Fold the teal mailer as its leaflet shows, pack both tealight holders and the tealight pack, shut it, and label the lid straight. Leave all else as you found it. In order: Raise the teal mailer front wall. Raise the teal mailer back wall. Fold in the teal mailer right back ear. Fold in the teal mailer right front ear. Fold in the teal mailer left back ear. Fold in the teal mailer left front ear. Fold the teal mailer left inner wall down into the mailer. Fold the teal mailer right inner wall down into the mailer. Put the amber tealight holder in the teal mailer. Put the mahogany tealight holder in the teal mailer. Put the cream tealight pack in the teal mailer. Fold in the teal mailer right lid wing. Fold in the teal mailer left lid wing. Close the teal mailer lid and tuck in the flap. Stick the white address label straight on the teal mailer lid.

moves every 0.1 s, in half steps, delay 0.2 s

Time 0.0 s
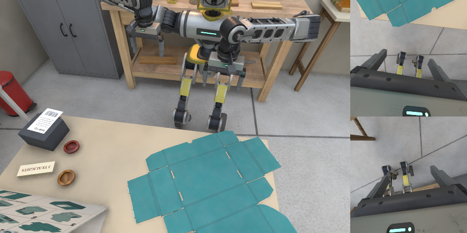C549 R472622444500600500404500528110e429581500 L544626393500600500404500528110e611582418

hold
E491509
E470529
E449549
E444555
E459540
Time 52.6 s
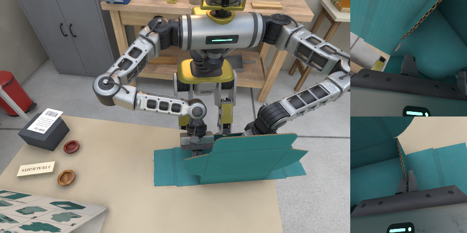C549 R521668332504584446400500493002e449610372 L572665348482598508414488451000e643600381

L564480499491498537500e573504582
L556488497494498527500e547506562
L566490492496498524500
L586488491497498530500
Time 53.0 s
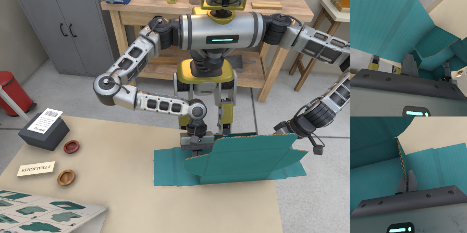C549 R521668332504584446400500493002e449610372 L586661347455589500422461452000e660602399

L600490492495500535500
L604494493493500535500
L602512495494500527500
L594530500497500514500
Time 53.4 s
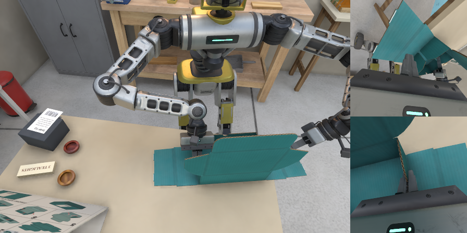C549 R521668332504584446400500493002e449610372 L607659345435576496435441453000e668604414

L572536502499500506500
L550532502
L526520502
L508508501
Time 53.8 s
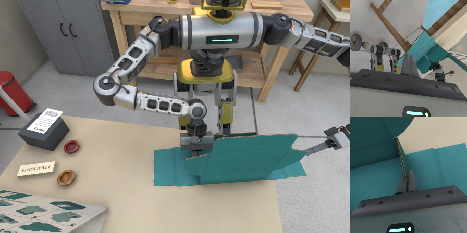C549 R521668332504584446400500493002e449610372 L623665345429570495439436453000e668606417

L500502500
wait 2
R500502498499502494500
R500502498499502488500 L498500500
R498502498501500486500 L488504499
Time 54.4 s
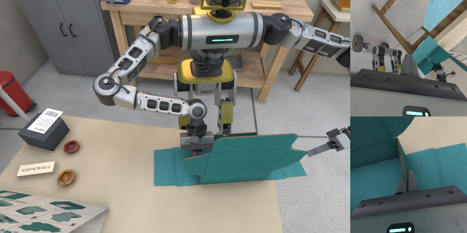C549 R521668332504584446400500493002e448610372 L624666346429571495439436453000e668607417

R498502498501500486500 L476508498
L458506498
L446496497
R502502500498500504500 L439470495501500506500e497492488
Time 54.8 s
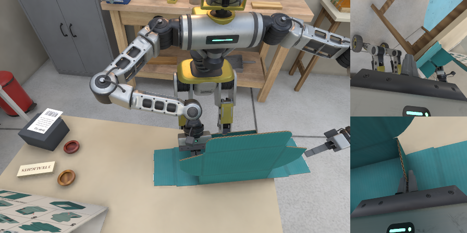C549 R521668332512584446401510494002e444610375 L621667345429571495439436453000e668607416

R502502500499500510500 L439448495497500512500e499488492
R502502500499500512500 L442456497492506519500
R504502500499500510500 L446478497484512525524
L451504492480514528500
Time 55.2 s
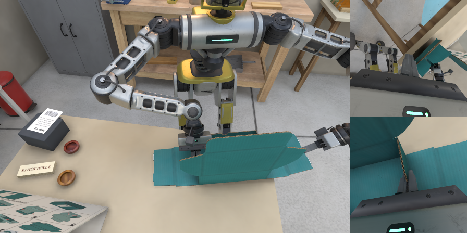C549 R521668332507584446400504494002e447610373 L608660344425566494443432455000e668606415

R510502501 L447516490478514524540
R506502499500498500500 L449496492480514500532
L448466496484514477515
L433466496490508477500
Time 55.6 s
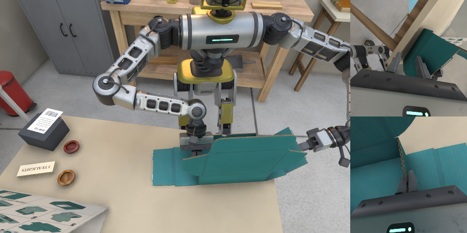C549 R521668332503584446400500494003e448609372 L598660343415553494451418471056e666610412

L425482494497504484500e485486463
L432490500495506486500e480486458
L442488501489512483500
L448490504484516477500
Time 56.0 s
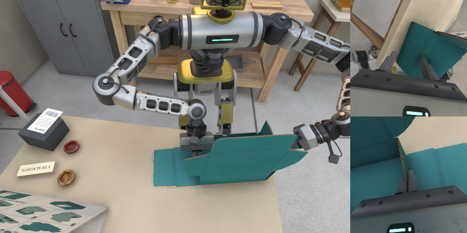C549 R521668332504584446400500493002e448609372 L584655342424565495437425479063e663606405

L452496506486518473495
L470506505495512466500
L490512503501506460493
L498512500502502458500
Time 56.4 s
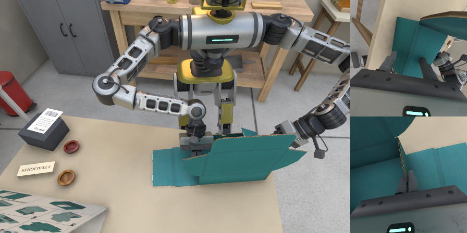C549 R521668332504584446400500493003e448609372 L574652343437577495423436494058e658602396

L502514500504500457500
L502514500505500459500
L502514500503500462491
L504512502503500464500
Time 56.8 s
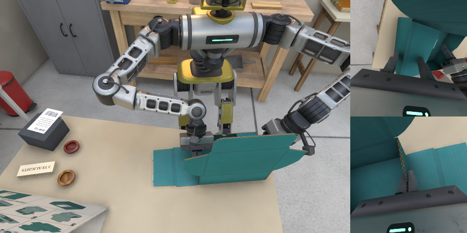C549 R521668332504584446400500493002e448610372 L574655343463593497407463494051e650596387

L504514500501500464500
R502502500 L505520490488498471500e466482475
L506526477472498478495e485488489
L510530473464498483500e489498493
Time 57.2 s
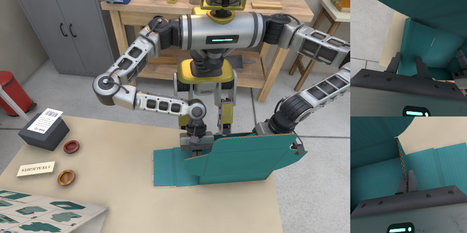C549 R521668332504584446400500493002e448609372 L574657343489599497401489493042e642592380

L508530471463498485500e489504493
L507534465457498490500
L507536463451500494500
L508524477468500497500
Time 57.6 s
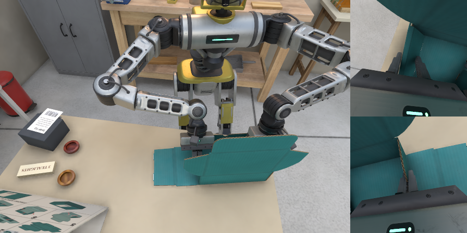C549 R521668332503584446400500494002e449609372 L575663337501596471400499493037e640592378

L509508493488500499485
L512502497
L514502499500500498490
L512502499502500498490
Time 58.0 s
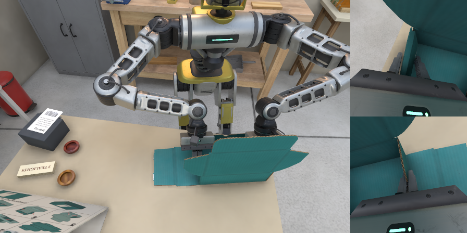C549 R521668332504584446400500494002e449609372 L577666333502588453400499493026e641595379

L510502499502498496490
L508502499502498496491
L504504500502500496493
L502504500502500498495
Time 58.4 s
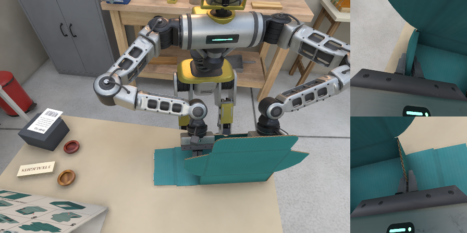C549 R521668332503584446400500494002e449609372 L579666333502588453400499493010e642595380

L500504500500498500495
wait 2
R500502500500500500508 L500512500500498500508
L500522500
L500532500
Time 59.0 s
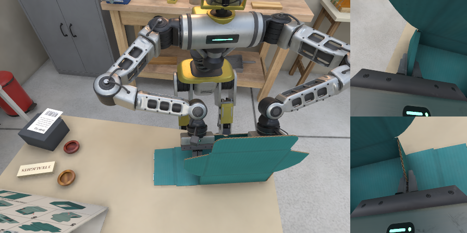C549 R521668332503584446400500494002e449609372 L579666333503588453400500494009e642595380

L500538500502500500508
L500538502
R500502500500500500513 L502538500
L502538500
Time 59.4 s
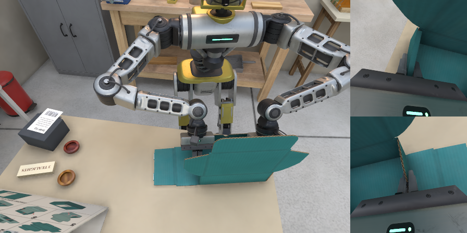C549 R521668332503584446400500494003e449609372 L579668333503588453400500494010e642596380

R500500500 L502534498
R499480512 L502518498
R498454526 L502504498
R499430540 L502500498
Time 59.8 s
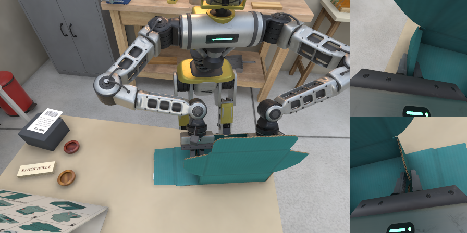C549 R521668333503584446400500494016e448609372 L579669333503589455400500494010e642596380

R496420549500500498500
R487440535507500493500
R475470516517504487500 L500502498
R458492498532508473500
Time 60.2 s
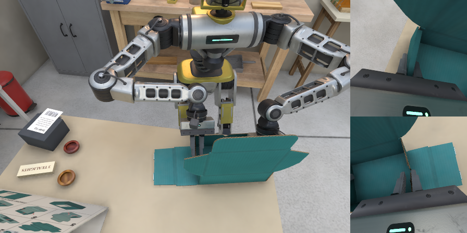C549 R520653342504584446400501494016e444603373 L579668333503589454400500494010e642596380

R443500489543510460500
R434502483548510454500
R432500482552510453500
R426498480552512451500
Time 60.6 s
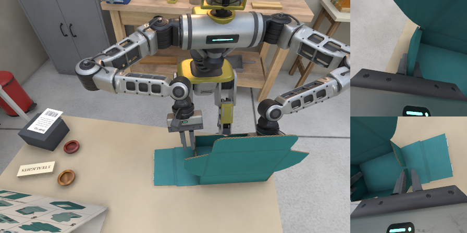C549 R510651341522592468403524503016e429601388 L579668333503589454400500493010e642596380

R420496481550514454497
R406500484539514463500
R399506488528512474497
R413508493517510485500
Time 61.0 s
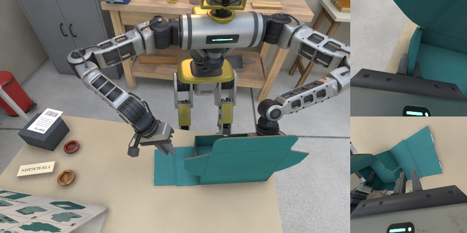C549 R493651337552586499417550526013e423602398 L579668333503589454400500494010e642596380

R442508497509506493497
R472506498504504500500
R492502499500502502497
hold
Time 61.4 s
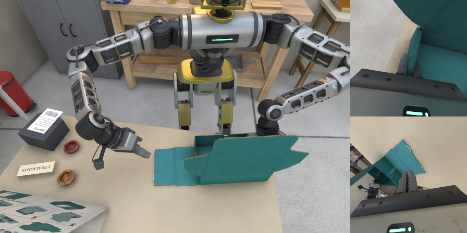C549 R476652336561579504425555537004e421602402 L579668333503589454400500494010e642596380

hold
hold
L500502498497500508490
L502502498496498518500
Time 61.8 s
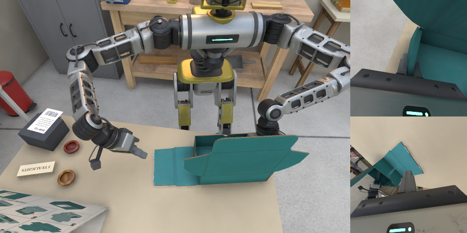C549 R476652335560580504425555537000e421602402 L579668333503589454400500494010e642596380

L502502498496498522500
R502502500 L502502498496500522500
R510508501 L500502498496502522500
R522512500502502500500 L500502498496500520500
